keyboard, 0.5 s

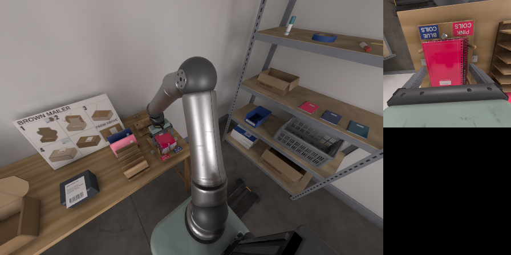R -175 614 498, 3 100 2, -80 3 -61, 110. Base. Camera 1490, 0 72 69, 100 0 0

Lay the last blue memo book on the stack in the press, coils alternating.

> a7 f1 s5 k1 j1
